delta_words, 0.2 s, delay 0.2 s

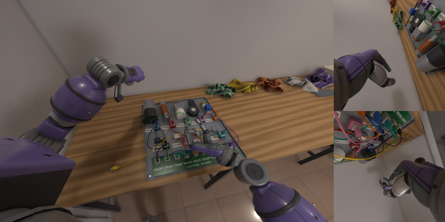R 99 346 269, -28 -37 88, -89 45 -9, 13, tips 15 27 125, 15 67 126, 6 43 74, -10 40 66. L -161 293 484, -36 68 64, -83 7 -55, 13, tips 15 -27 125, 15 -67 125, 7 -43 74, -10 -40 66. Base. Head 18 46. Camera 1414, 0 72 70, 100 0 0

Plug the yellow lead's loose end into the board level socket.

R left 32 down 6 away 3 tipnear 17 cw 8 tipleft 23 open 1t500499500i500500500m500501499r500500500 L right 0 open 1t500500500i500500500m500500500r500500499 B500500500 E499500
